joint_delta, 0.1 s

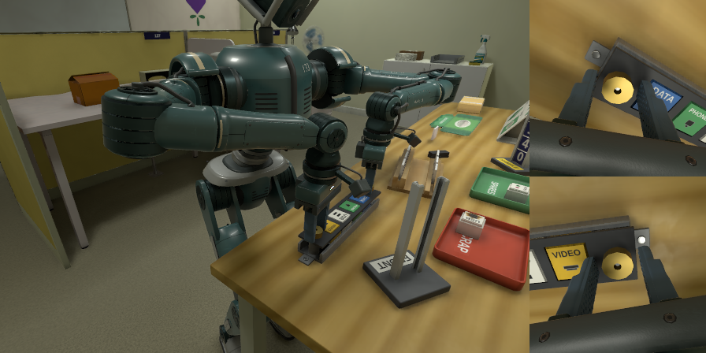R joints 96 36 -102 118 -89 80 60, 377 -104 891, 0 0 -100, 37 -93 0, 42. L joints 87 48 -93 135 85 -88 -59, 306 145 890, 0 0 -100, 55 -83 0, 42. Torso joints 349. Base. Camera 740 -466 1266, -75 49 -45, 55 84 0

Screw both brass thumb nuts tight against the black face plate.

R497500498500496498235500 L487500508500491495760500 T503 B500500500
